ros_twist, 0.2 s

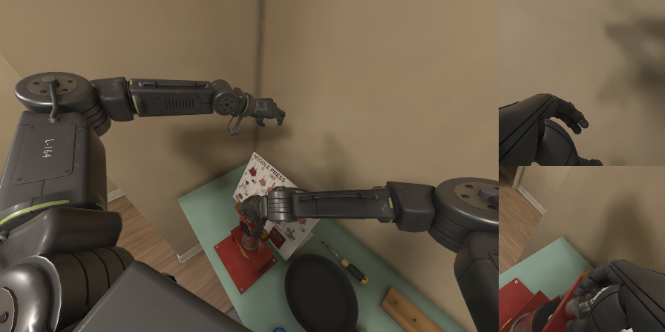R 378 143 291, 0 -1 -100, 42 91 -1, 27, tips 10 20 105, 20 59 105, 5 59 106, -8 35 47, -19 35 43. L 622 178 507, 62 -2 -79, -33 90 -28, 41, tips 12 -13 105, 20 -66 106, 5 -66 105, -8 -34 55, -18 -33 50. Base. Camera 129 36 800, 65 29 -70, 41 -91 0

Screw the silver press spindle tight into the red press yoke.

right_twist: {linear: {x: 0.002, y: -0.004, z: 0.000}, angular: {x: -0.01, y: -0.04, z: 1.28}}
right_gripper: {position: 0.027}
right_thumb: {thumb_x: 0.000, thumb_y: 0.000, thumb_z: 0.000}
right_index: {index_x: 0.000, index_y: -0.007, index_z: 0.000}
right_middle: {middle_x: 0.000, middle_y: 0.000, middle_z: 0.000}
right_ring: {ring_x: 0.000, ring_y: 0.000, ring_z: 0.000}
right_little: {little_x: 0.000, little_y: 0.000, little_z: 0.000}
left_twist: {linear: {x: 0.001, y: -0.002, z: 0.000}, angular: {x: 0.00, y: 0.00, z: 0.00}}
left_gripper: {position: 0.041}
left_thumb: {thumb_x: 0.000, thumb_y: 0.000, thumb_z: 0.000}
left_index: {index_x: 0.000, index_y: 0.000, index_z: 0.000}
left_middle: {middle_x: 0.000, middle_y: 0.000, middle_z: 0.000}
left_ring: {ring_x: 0.000, ring_y: 0.000, ring_z: 0.000}
left_little: {little_x: 0.000, little_y: 0.000, little_z: 0.000}
cmd_vel: {linear: {x: 0.000, y: 0.000}, angular: {z: 0.00}}
